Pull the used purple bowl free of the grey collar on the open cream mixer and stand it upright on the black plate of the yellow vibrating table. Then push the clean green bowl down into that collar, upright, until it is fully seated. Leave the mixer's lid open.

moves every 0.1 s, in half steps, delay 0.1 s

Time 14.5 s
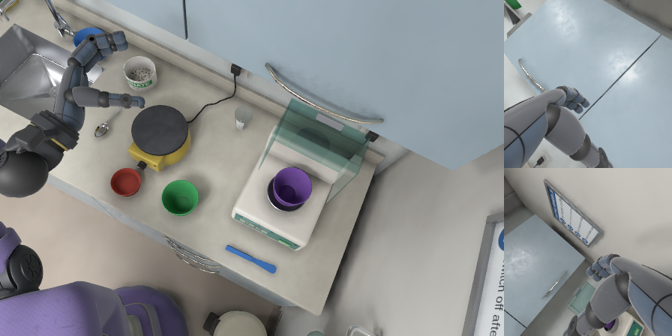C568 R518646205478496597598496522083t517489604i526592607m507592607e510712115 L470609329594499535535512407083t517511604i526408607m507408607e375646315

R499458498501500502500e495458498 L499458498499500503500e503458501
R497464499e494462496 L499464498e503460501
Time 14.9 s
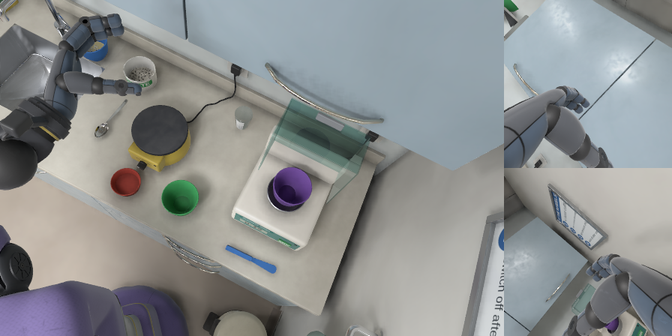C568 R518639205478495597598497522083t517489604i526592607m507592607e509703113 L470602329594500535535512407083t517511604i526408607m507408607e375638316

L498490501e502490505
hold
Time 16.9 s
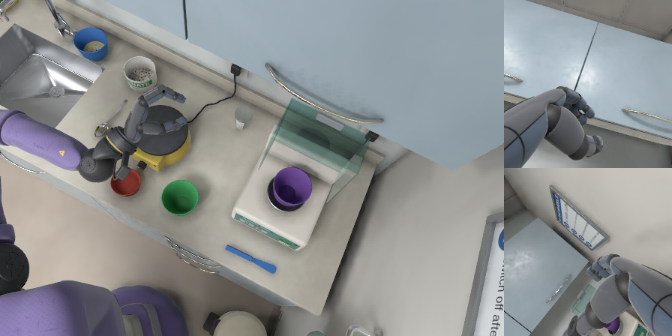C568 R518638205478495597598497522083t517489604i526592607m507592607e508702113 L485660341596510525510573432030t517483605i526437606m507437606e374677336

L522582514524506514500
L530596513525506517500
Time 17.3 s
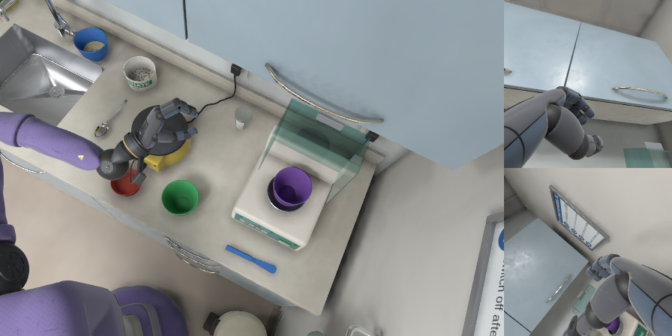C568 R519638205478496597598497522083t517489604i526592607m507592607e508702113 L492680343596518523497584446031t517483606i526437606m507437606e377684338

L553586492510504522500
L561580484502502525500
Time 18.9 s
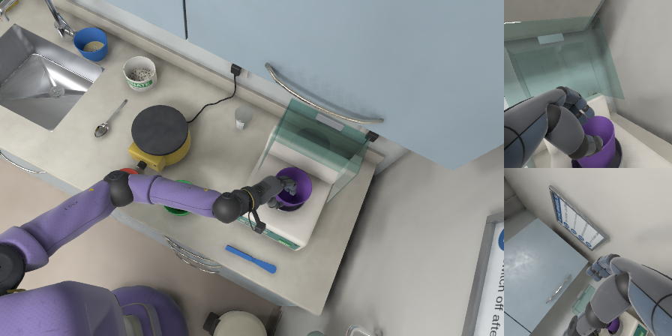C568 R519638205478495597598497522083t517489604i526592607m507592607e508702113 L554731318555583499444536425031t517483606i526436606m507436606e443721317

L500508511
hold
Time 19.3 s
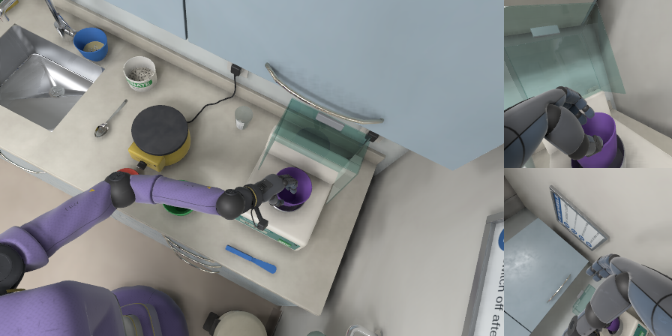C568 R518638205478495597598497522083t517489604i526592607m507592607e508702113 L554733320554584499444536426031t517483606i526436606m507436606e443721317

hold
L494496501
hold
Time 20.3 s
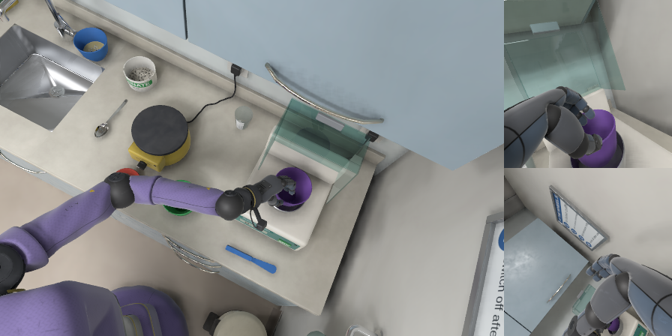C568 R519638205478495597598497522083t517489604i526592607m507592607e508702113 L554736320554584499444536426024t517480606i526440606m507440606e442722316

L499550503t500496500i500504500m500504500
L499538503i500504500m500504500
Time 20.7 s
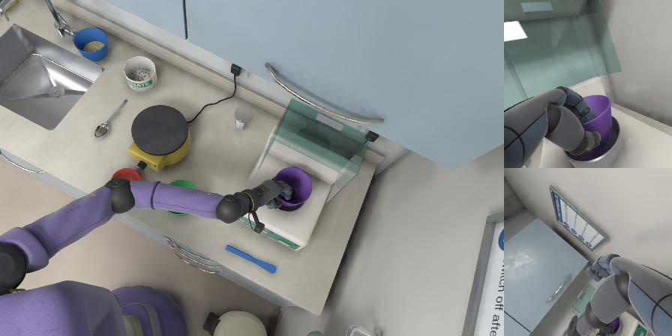C568 R519638205478495597598497522083t517489604i526592607m507592607e508702113 L554748321554584499444536426015t517475606i526445606m507445606e441727314

Lt500496500i500504500m500504500
Lt500496500i500504500m500504500
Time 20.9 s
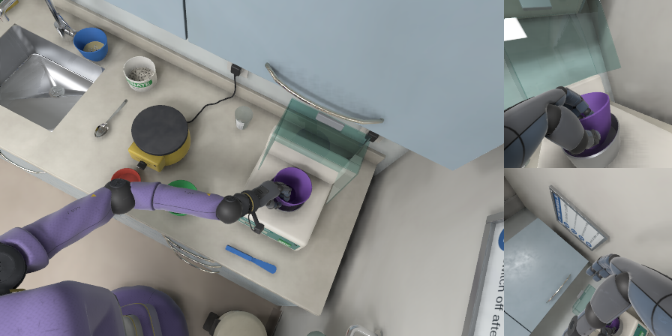C568 R519638205478495597598497522083t517489604i526592607m507592607e508702113 L554748321555584499444536426010t517473606i526447606m507447606e441726315

Lt500496500i500504500m500504500
Lt499495500i500504500m500504500
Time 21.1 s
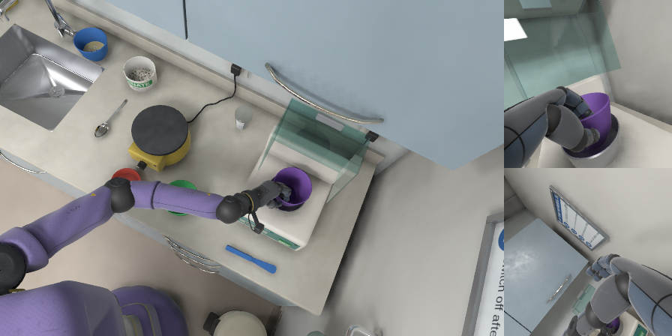C568 R518638205478495597598497522083t517489604i526592607m507592607e508702113 L554748320555584499444536426005t517471606i526450606m507450606e441726315

Lt499499500i500504500m500504500
Lt500501500i500501500m500505500
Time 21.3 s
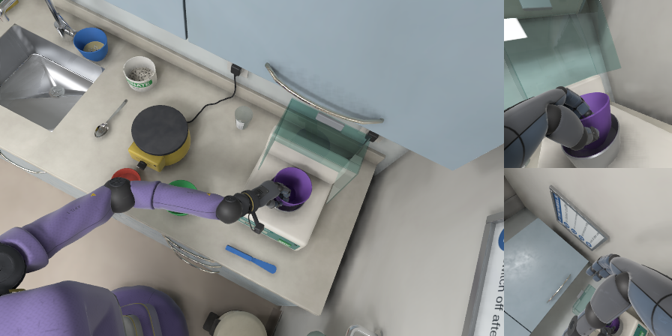C568 R518638205478495597598497522083t517489604i526592607m507592607e508702113 L554748320555584499444536426002t517469606i526452606m507452606e441726315

L498496501t501493497i500503498m500501499
L497484499t502482493i500508495m500504497
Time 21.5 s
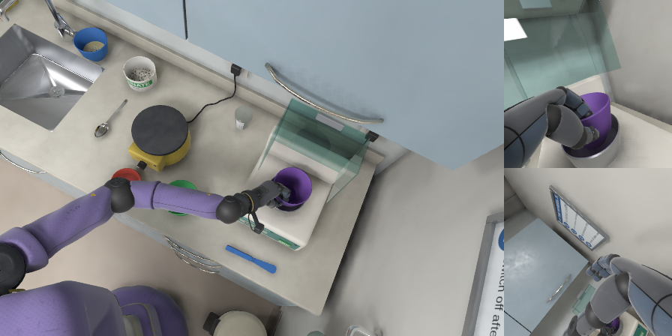C568 R519638205478495597598497522083t517489604i526592607m507592607e508702113 L554748321555584499444536426002t517471606i526453607m507453607e441726315

L497468497t503474488i500514492m500507496
L496452495t503475489i500516491m500508496
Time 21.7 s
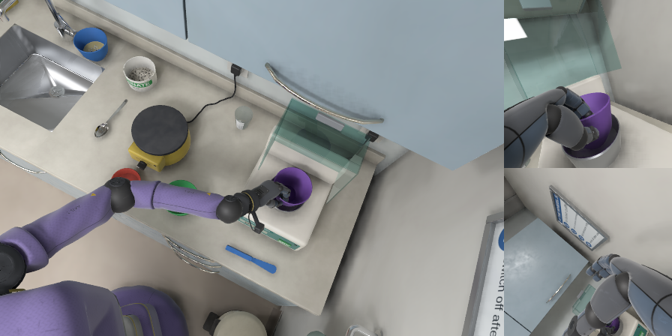C568 R519638205478495597598497522083t517489604i526592607m507592607e508702113 L554747320554584499444536426000t517467605i526452606m507452606e442725315

L494446496m500509496
L496452495t502478490
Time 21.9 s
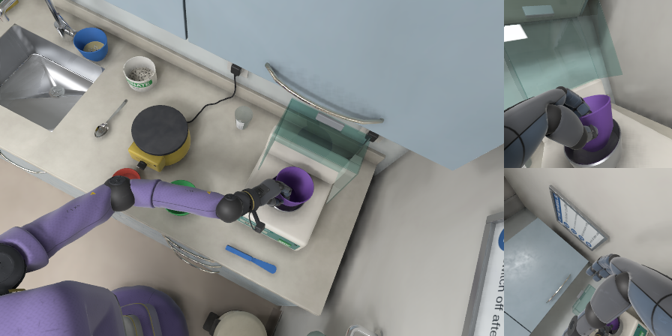C568 R519638205478495597598497522083t517489604i526592607m507592607e508702113 L554742320554584499444536426000t517466605i526452606m507452606e442723316

L497464497
L497480497
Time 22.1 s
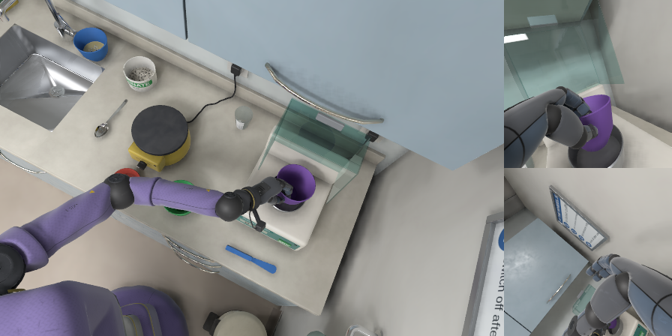C568 R518638205478495597598497522083t517489604i526592607m507592607e508702113 L554737320554584499444536426000t517466605i526452606m507452606e442722316

L497490499
L497496499
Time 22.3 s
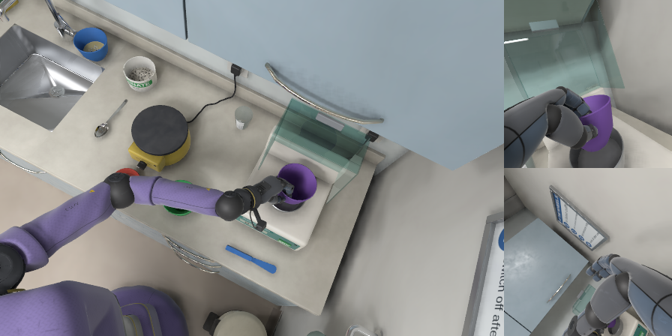C568 R519638205478495597598497522083t517489604i526592607m507592607e508702113 L554736320554584499444536426000t517466605i526452606m507452606e442722317

hold
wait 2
L479498487502502499500
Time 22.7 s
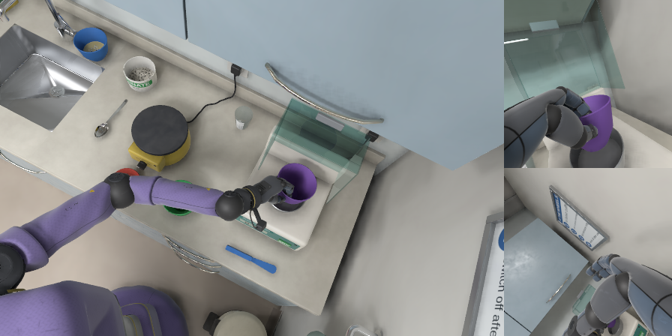C568 R519638205478495597598497522083t517489604i526592607m507592607e508702113 L554736320554584499444536426000t517466605i526452606m507452606e442722317

L459498472503502497500
L437496456504500494500
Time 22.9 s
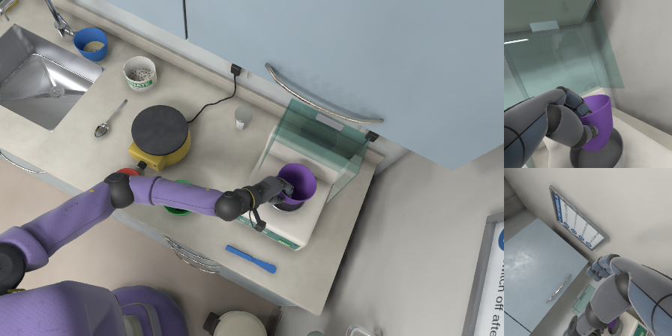C568 R519638205478495597598497522083t517489604i526592607m507592607e508702113 L551736318555584499443537426000t517466605i526452606m507452606e439724318

L423498444504500494500e452522519
L413500438504500494500e450520520
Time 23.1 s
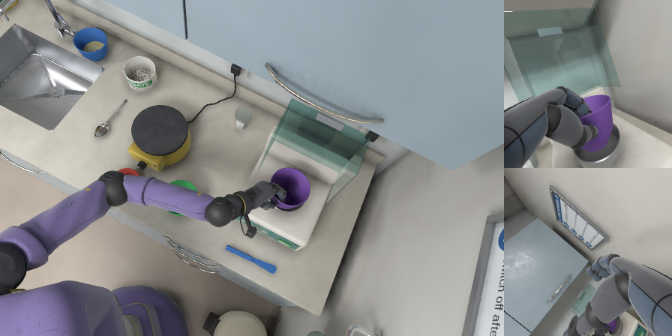C568 R518638205478495597598497522083t517489604i526592607m507592607e508702113 L544736313557582501444539427000t517466605i526452606m507452606e434726320

L410500439504500494500e450520516
L405502459505494496500e447520515
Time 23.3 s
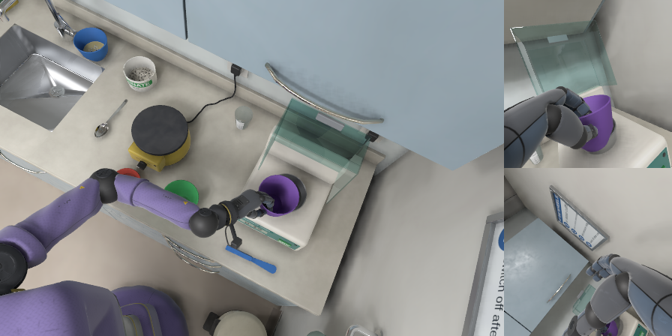C568 R518638205478495597598497522083t517489604i526592607m507592607e508702113 L535736306559581502445541427000t517466605i526452606m507452606e428729322

L401502485505486496500e444514516
L407506522503476497500e443506519
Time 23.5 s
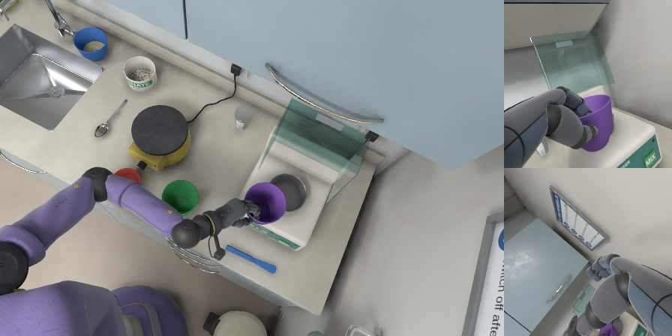C568 R519638205478495597598497522083t517489604i526592607m507592607e508702113 L525736303560580505448543426000t517466605i526452606m507452606e422730324

L418506556501470497500e444496521
L429508577500468500500e446488522
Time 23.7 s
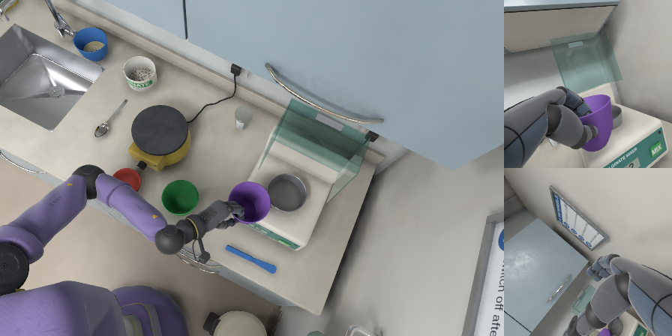C568 R518638205478495597598497522083t517489604i526592607m507592607e508702113 L515737306560579511456544422000t517466605i526452606m507452606e415730326

L434506584500466500500e451484522
L436506583500466500500e454482520
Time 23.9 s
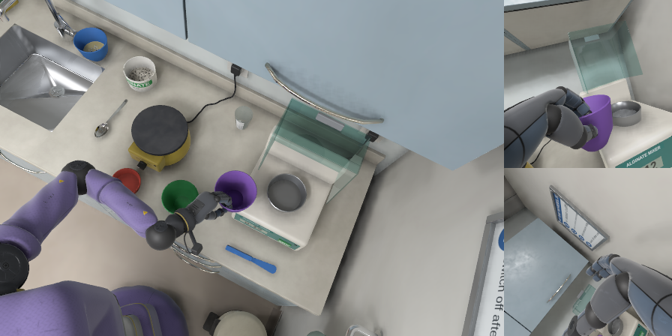C568 R518638205478495597598497522083t517489604i526592607m507592607e508702113 L510738313559579516463544418000t517466605i526452606m507452606e412729328

L436506583500466500500e455480518
L436506583501466502500e456478515
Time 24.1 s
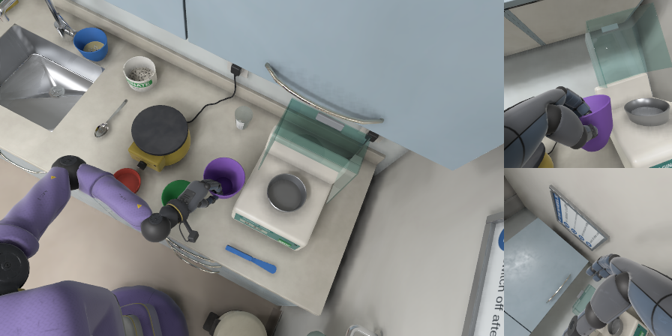C568 R519638205478495597598497522083t517489604i526592607m507592607e508702113 L502739325556579525476544414000t517466605i526452606m507452606e404726331

L436506583501466502500e460476513
L438506582500466500500e463476514
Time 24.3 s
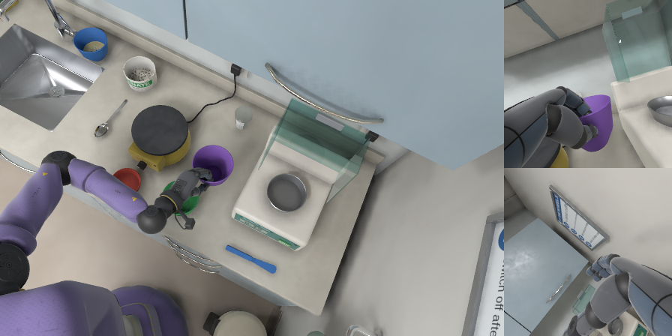C568 R518638205478495597598497522083t517489604i526592607m507592607e508702113 L495740334552579532487544411000t517466605i526452606m507452606e399723333

L436506583502466499500e464474514
L436506583502466499500e467474510
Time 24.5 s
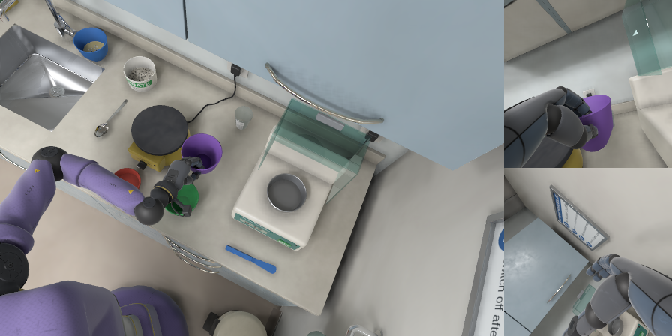C568 R518638205478495597598497522083t517489604i526592607m507592607e508702113 L488741343548579538498544410000t517466605i526452606m507452606e395720334

L436506583500466500500e471472508
L438506582500466500500e475476507
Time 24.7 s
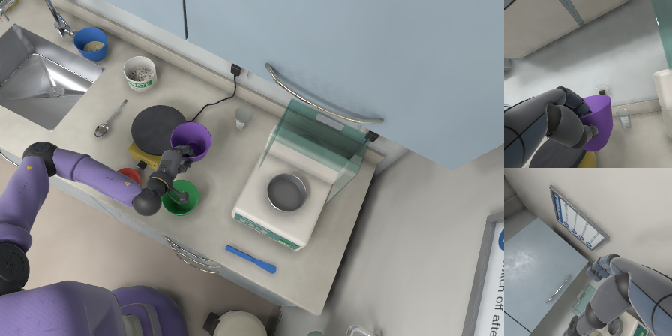C568 R519638205478495597598497522083t517489604i526592607m507592607e508702113 L481742353543579544510544411000t517466605i526452606m507452606e391717335

L438506582500466500500e479476507
L438512582500466500500
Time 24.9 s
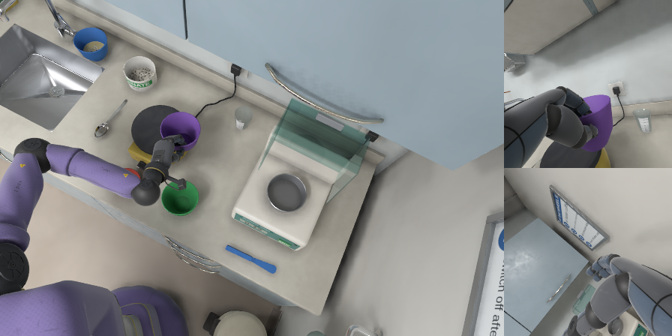C568 R518638205478495597598497522083t517489604i526592607m507592607e508702113 L475743362537579549521544413000t517466605i526452606m507452606e389714336

L442520576500468500500i500517490m500510495
L455534557502476499500
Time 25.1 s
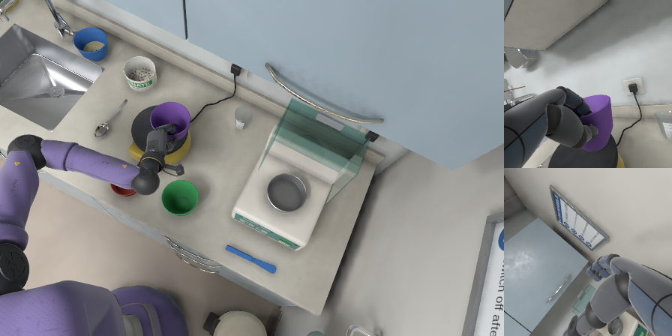C568 R518638205478496597598497522083t517489604i526592607m507592607e508702113 L468745371531579553532544416000t517466605i526452606m507452606e387712337

L472544534503486501500
L486538513501494502500
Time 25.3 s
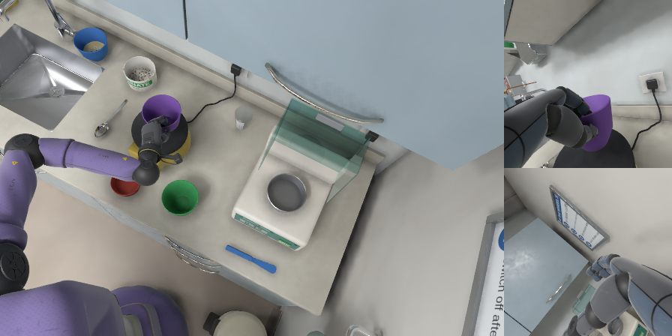C568 R518638205478496597598497522083t517489604i526592607m507592607e508702113 L464750377527579555538544419000t517466605i526452606m507452606e386714336

L496524500
L500516496
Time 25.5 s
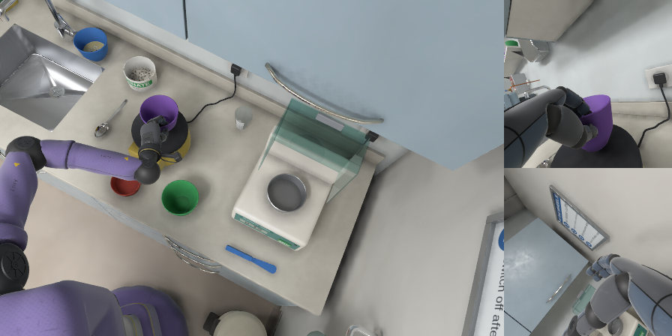C568 R518638205478496597598497522083t517489604i526592607m507592607e508702113 L463754378525579556539544419000t517466605i526452606m507452606e387715335

L499512498
hold
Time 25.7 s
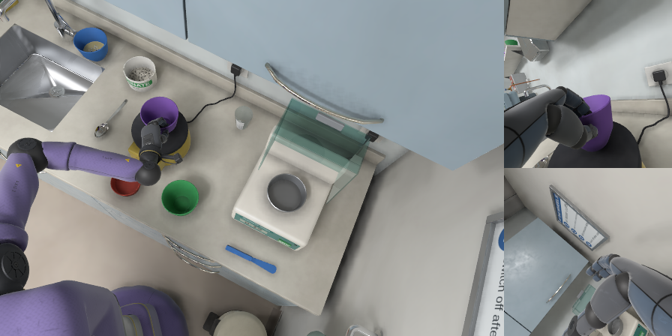C568 R518638205478496597598497522083t517489604i526592607m507592607e508702113 L463756378525579556539544419000t517466605i526452606m507452606e387717335

hold
L498498496
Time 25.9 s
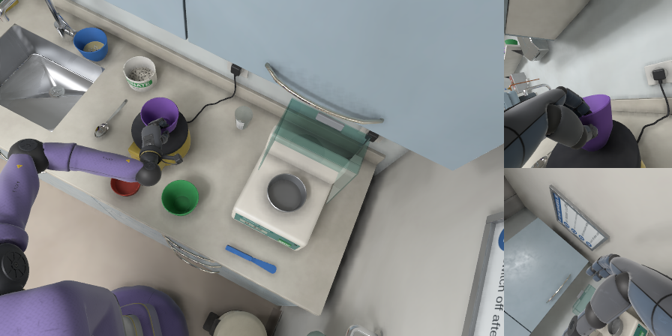C568 R518638205478495597598497522083t517489604i526592607m507592607e508702113 L463756378525579556539545419000t517466605i526452606m507452606e387717335

hold
hold
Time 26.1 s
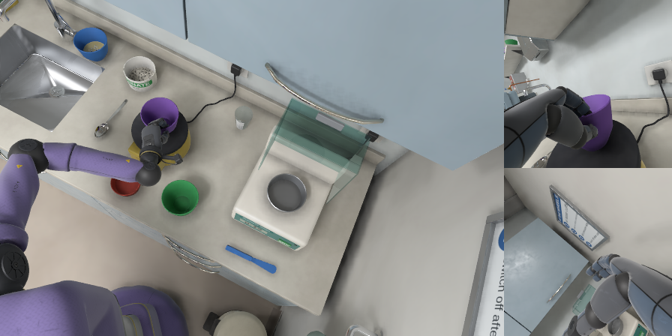C568 R518638205478495597598497522083t517489604i526592607m507592607e508702113 L463756378525579556539545419000t517466605i526452606m507452606e387717335

hold
hold
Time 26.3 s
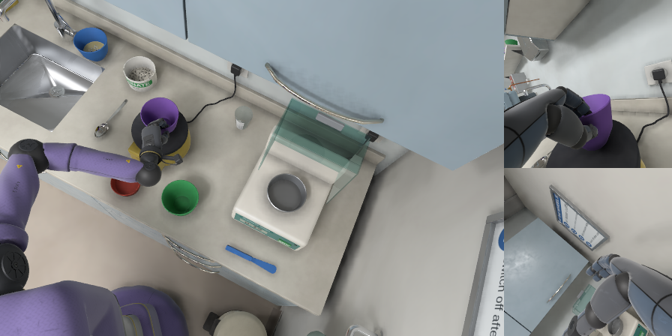C568 R518638205478495597598497522083t517489604i526592607m507592607e508702113 L463756378525579556539545419000t517466605i526452606m507452606e387717335

L498498496
hold
Lt502479491
